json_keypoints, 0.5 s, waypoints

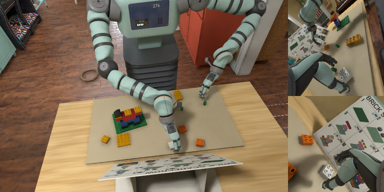R 576 36 834, -1 0 -100, 98 20 -1, 68, tips 12 -1 104, 18 79 105, 3 80 105. L 303 264 832, 0 0 -100, -71 70 0, 68, tips 13 1 105, 18 -80 106, 3 -80 105. Base. Camera 965 -71 1594, -67 0 -75, 9 99 -8
{"right": {"points": [577.1, 36.5, 954.0, 533.0, 27.3, 834.3, 619.4, 44.6, 833.6], "thumb": [12.2, -1.4, 104.3], "index": [17.8, 79.2, 105.2], "middle": [3.2, 79.6, 105.1]}, "left": {"points": [302.3, 263.9, 952.2, 271.2, 294.4, 832.0, 333.9, 232.7, 832.4], "thumb": [12.6, 0.9, 104.9], "index": [18.3, -79.8, 105.6], "middle": [3.3, -79.7, 105.4]}, "base": [0.0, 0.0, 0.000]}

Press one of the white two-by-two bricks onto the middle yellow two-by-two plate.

{"right": {"points": [576.5, 35.8, 940.1, 537.4, 27.7, 820.2, 615.2, 43.3, 820.0], "thumb": [13.2, 4.6, 104.3], "index": [17.8, 73.2, 105.2], "middle": [3.2, 73.6, 105.1]}, "left": {"points": [302.3, 263.3, 952.3, 271.2, 293.8, 832.1, 334.0, 232.0, 832.5], "thumb": [12.7, 0.8, 104.9], "index": [18.2, -80.0, 105.6], "middle": [3.3, -79.4, 105.3]}, "base": [0.1, -0.1, 0.000]}
